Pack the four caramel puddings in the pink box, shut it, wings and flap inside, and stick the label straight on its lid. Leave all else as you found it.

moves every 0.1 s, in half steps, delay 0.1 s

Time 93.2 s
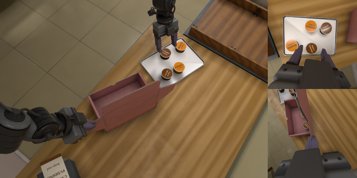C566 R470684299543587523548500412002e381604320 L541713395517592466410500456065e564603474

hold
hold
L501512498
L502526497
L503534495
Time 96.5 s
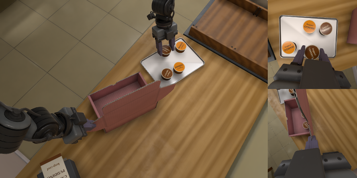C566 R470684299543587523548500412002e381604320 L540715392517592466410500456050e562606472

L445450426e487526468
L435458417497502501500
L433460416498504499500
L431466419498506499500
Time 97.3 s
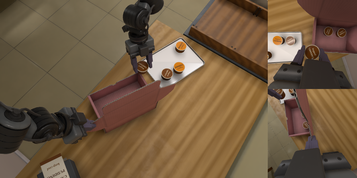C566 R470684299543587523548500412002e381604320 L511698358514592463407499463050e551620454

L423496419502510501500
L424510422502508501500
L430526424500508500500
L439542432500506500500
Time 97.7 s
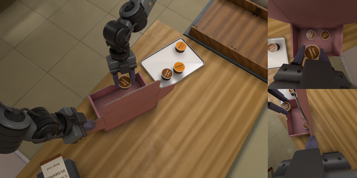C566 R470684299543587523548500412002e381604320 L494699341511592463405499469050e538628437

L452556445
L470572469500502500500
L489578491e473498464
L498568503
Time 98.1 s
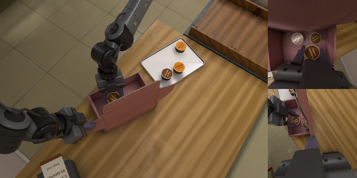C566 R470684299543587523548500412002e381604320 L485715331510593463404500472050e526629420

L501550503
L501538503500500500500
L502528501
L500516500
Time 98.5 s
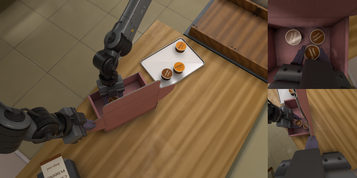C566 R470684299543587523548500412002e381604320 L485724331511592463404500472050e522629418

hold
hold
L499500502500500500515
hold
L500500500
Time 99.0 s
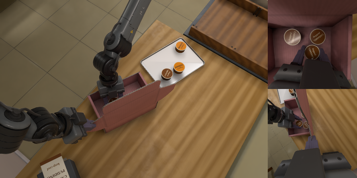C566 R470684299543587523548500412002e381604320 L485725331511592463404500472050e522629418

hold
hold
hold
L500496500
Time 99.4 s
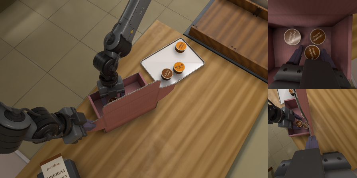C566 R470684299543587523548500412002e381604320 L485725331511592463404500472065e522629418

L500484500
L501468503
L502444504
L507426504500502500500
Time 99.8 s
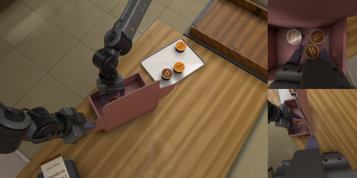C566 R470684299543587523548500412002e381604320 L485719332511592463404500472065e524629419

L529428514497510498500
L555440526494520498500e577484547
L574456536494526498500
L584468540494530498500
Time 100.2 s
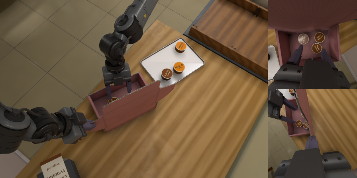C566 R470684299543587523548500412002e381604320 L493705336507591460402500482065e535627427

L586482548496528500500
L586492551499524502500e573462559
L586502551500522504500e567458551
L585506553501522506500
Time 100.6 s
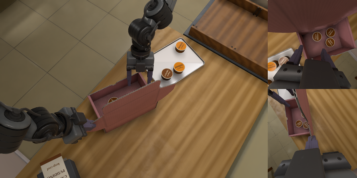C566 R470684299543587523548500412002e381604320 L514701347497590456400499504065e556618444

L582508558505522503500
L579510558504524500500
L578510560504526498500
L574514562502526497500
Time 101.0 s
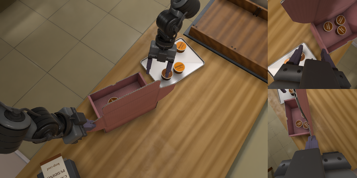C566 R470684299543587523548500412002e381604320 L532703361489591461403498522065e566608453

L559528548500522496500
L540542533502516497500
L517544514501508498500
L506534499
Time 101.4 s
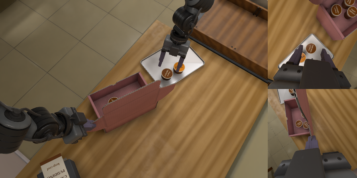C566 R470684299543587523548500412002e381604320 L542711368486592463406500534065e568605456

L499520497
hold
hold
hold
L498514499
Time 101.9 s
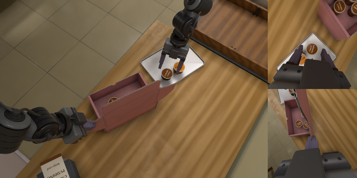C566 R470684299543587523548500412002e381604320 L542713368486592463406500534065e567607455

L497528498
L496536495
L499538494e488516478
L496536495
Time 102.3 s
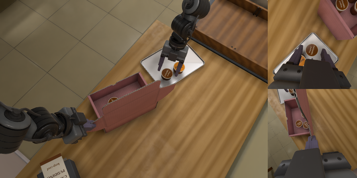C566 R470684299543587523548500412002e381604320 L541718367486592463406500534065e565609453

L499528494
L498516499
hold
hold
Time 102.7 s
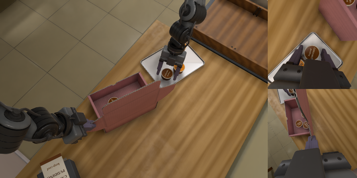C566 R470684299543587523548500412002e381604320 L541725366486592463406500534065e563612449

L500500500500500500497
hold
hold
hold
L500500500500500500497
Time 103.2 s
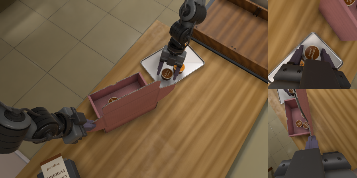C566 R470684299543587523548500412002e381604320 L541725366486592463406500534062e563612449

hold
L500500500500500500497
hold
L500500500500500500497
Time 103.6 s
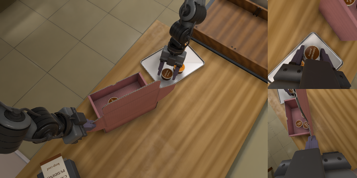C566 R470684299543587523548500412002e381604320 L541725366486592463406500534056e563612449

hold
L500500500500500500497
hold
L500500500500500500497
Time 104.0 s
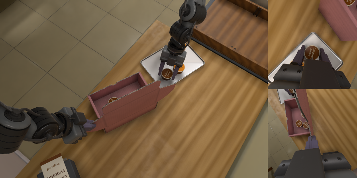C566 R470684299543587523548500412002e381604320 L541725366486592463406500534050e563612449

hold
L500496500
L501482503
L499464502
L492442495501494498500
L478428483503486499500
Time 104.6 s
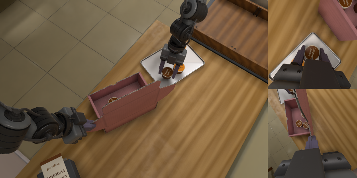C566 R470684299543587523548500412002e381604320 L540719366487592463406500533050e565609452

L456430465503476499500
L437438450502468497500
L425448439499466494500
L425458439496464495500e460538459
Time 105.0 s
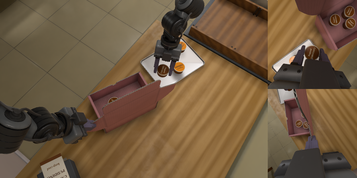C566 R470684299543587523548500412002e381604320 L532706360494593463402501517050e564610451

L425468442497462498500
L429480447497464498500
L436500459497464501500
L443520470500464504500
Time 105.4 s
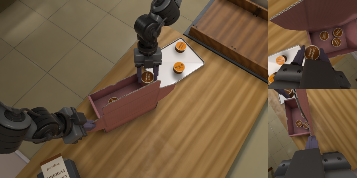C566 R470684299543587523548500412002e381604320 L516698347507592460401504490050e553619442

L453540477500466504500
L460556481500470504500
L475572491499482502500
L489578498499494502500e476506470
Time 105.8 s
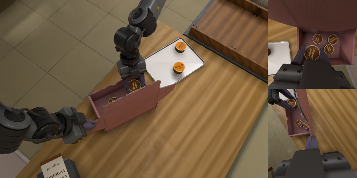C566 R470684299543587523548500412002e381604320 L504708341515592463407500463050e539626432

L499566502
L502548501
L499536502
L501528503
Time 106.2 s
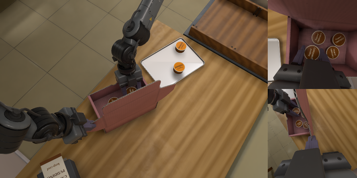C566 R470684299543587523548500412002e381604320 L503721341515592463408500462050e537627429

L500516500
hold
hold
hold
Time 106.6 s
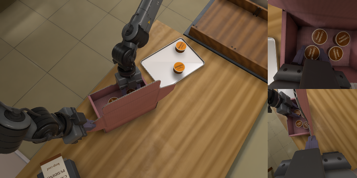C566 R470684299543587523548500412002e381604320 L503725341515592463407500462050e535627428

L500500500500500500515
hold
hold
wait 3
L502490501
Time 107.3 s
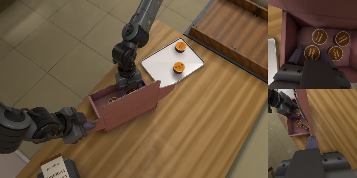C566 R470684299543587523548500412002e381604320 L503725341515592463407500462065e535627428

L501474503
L501450503
L499426502
L507412500501508498497e535488523
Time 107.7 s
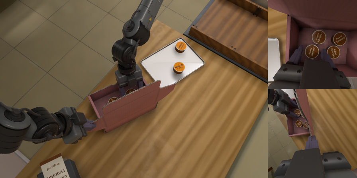C566 R470684299543587523548500412002e381604320 L503719341515592463407499462065e537627430

L518406495502520497500e538484522
L529406492500530496500e533486526
L532410495500534496500e522492529
L534416496500536496500e515494524
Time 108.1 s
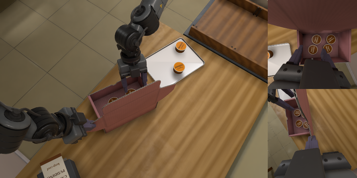C566 R470684299543587523548500412002e381604320 L507696341510592461402502478063e546624438

L535424497499536497497e512494518
L536434500498536499500
L538446503497536498497
L537454505494536498500
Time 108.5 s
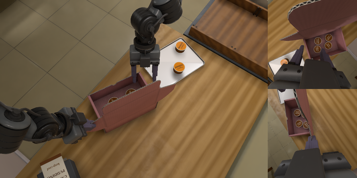C566 R470684299543587523548500412002e381604320 L514681340503591459400504502059e549622441

L538460508493536500497
L537464509493536503500
L536468511492536502497
L536470511492536502500
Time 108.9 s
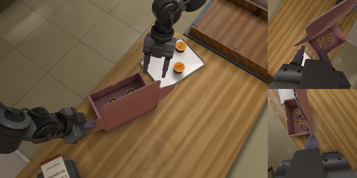C566 R470684299543587523548500412002e381604320 L522672342491589455404505529053e557616444

L536470511492536502497
L538472508493536503500
L537478505494536501497
L534486498497536501500
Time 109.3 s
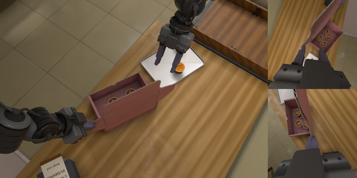C566 R470684299543587523548500412002e381604320 L532665344475586454418506556044e567607448

L533494493501536503497
L534500484505536503500
L532508480509536501497
L525518476509534501500e513474425
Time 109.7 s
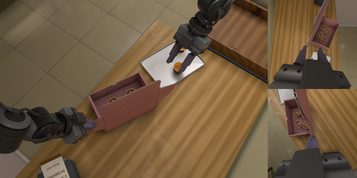C566 R470684299543587523548500412002e381604320 L538664343464585462434505575041e570604442

L515530474507530500500e511470424
L507536478506520499500e504478438
L493536486503510499500e495494463
L490528493e494504484
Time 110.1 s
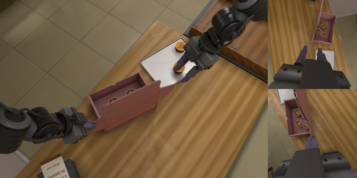C566 R470684299543587523548500412002e381604320 L542670337457587476452500587038e572599426

L492514497
hold
hold
L495512497
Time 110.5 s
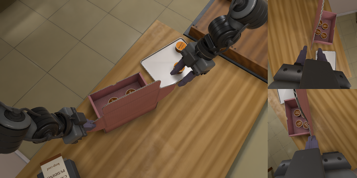C566 R470684299543587523548500412002e381604320 L540673337457587477453500588038e571600424

L488526492
L480536490
L480538487
L480536490
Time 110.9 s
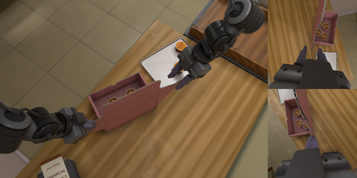C566 R470684299543587523548500412002e381604320 L537679335457587477453500588038e568602422

L485530493
L492518497
hold
hold
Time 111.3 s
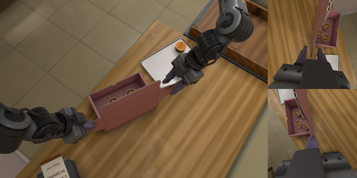C566 R470684299543587523548500412002e381604320 L535684333457587477453500588038e566604420

L500500500500500500462
hold
hold
hold
hold
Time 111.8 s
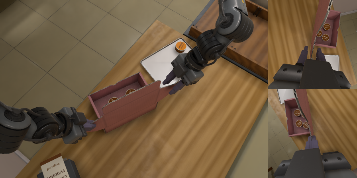C566 R470684299543587523548500412002e381604320 L535684333457587477453500588018e566604420

hold
hold
hold
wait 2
R500500504500510500490 L499500502500490500500
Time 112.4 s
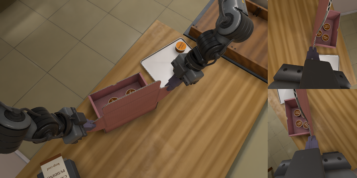C566 R470684299543587523548500412002e381604320 L535684333457587477453500588002e566604420

R498500506500520500500 L495500504500480500500
R498500511500526500500 L491500511500472500500
R498500511501532498500 L490500508500466500500
R499500513501536498500 L489500510500464500500
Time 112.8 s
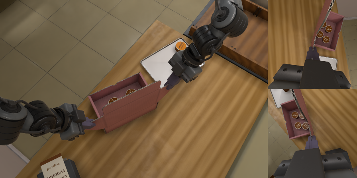C566 R470684300547587515530500405002e374607325 L534684335462587469436500577002e566607428

R499500513501538498500 L489500510500464500500
R501500513501538498500 L489500510500464500500
R501500513501536498500 L488500507500464500500
R501500513500536500500 L487500506497464501500
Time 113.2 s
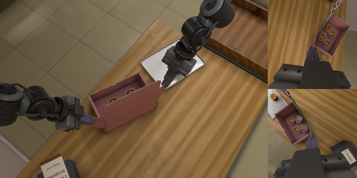C566 R469684303549587501502500400002e367609331 L531684337472587460418500557002e565610437

R503500514498536499500 L487502506497464501500
R502500516499536497500 L487500506498464499500
R503500514499536497500 L485500505498464499500
R505502515498536496500 L485502505496464500500
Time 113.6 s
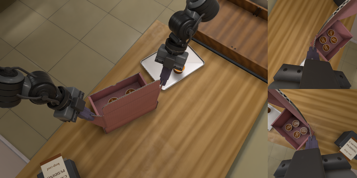C566 R469684306548587487475499403002e363613338 L529684338485587452405501532002e561614444

R505502515496536495500 L485504505496464500500
R505504518496534495500 L484504506494464498500
R506502516494534494500e491512528 L484504506491466499500
R505504518495534492500 L482504505491466499500
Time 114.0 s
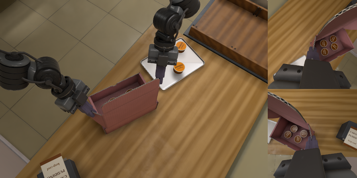C566 R470685309545585473453497412002e362615343 L526685340498585447400503508002e557617449

R504504517494534491500 L481504504491466499500
R505506518492534490500 L481506504488466500500
R507506519490532489500 L483508508487468499500
R506508520492532487500 L481508507485468497500
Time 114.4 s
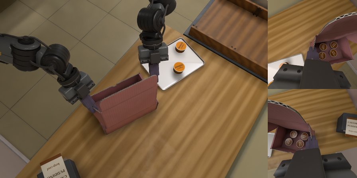C566 R471686314540580455429496430002e362619350 L522686341516580442402504478002e551620452

R504508519490530486500 L481510507484470499500e482514476
R502510518486528484500 L481512507481472497500
R504514519485526483500 L483514508478474498500
R501516520481524481500 L481518511474476495500
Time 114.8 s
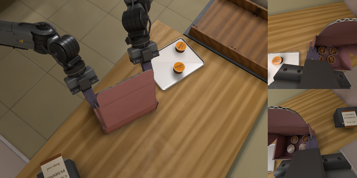C566 R471688318536571439414499449002e369625355 L518688343531571437410501456002e545624447

R499520521478520479500e537524538 L484520514471480493500
R494522520475516479500e532520540 L485524516470486490500
R492524519474512481500e531520541 L487526516469490489500
R494526517471508482500 L489528517468494487500
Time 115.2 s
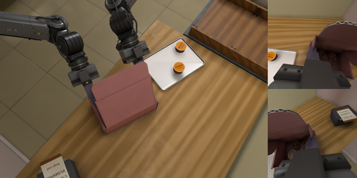C566 R471693322537552423409505459002e377629364 L515693346544552427416496446002e533630446

R492528516469504482500 L490528515469496485500
R492528512469502482500e537516553 L491530513469498485500e427518503
R493528510470502483500e545516563 L493530510469498485500e417516503
R495522511475502486500e548512558 L495526511475498486500e423512493
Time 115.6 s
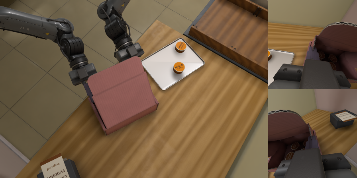C566 R469698325541531414409507459002e383632372 L513698348550530419416493446002e522633446

R495516508482500491500e542508542 L496518509484500492500e442506491
R498508503 L497510505492500495500
L499504502
hold
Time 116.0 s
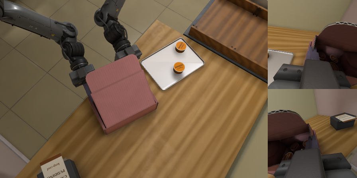C566 R468701326543519411409508458002e391634381 L512701350551518416415492447002e510634445

hold
L500500500
L500500500499500502520
hold
R500500500498500499500
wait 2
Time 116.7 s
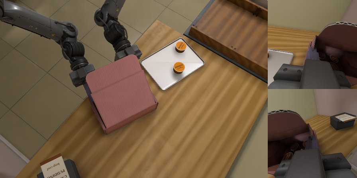C566 R468701326542519412409508458002e391634380 L513701350551519416416492447006e510634445

hold
L499500502
L493498515
L485494531e492500535
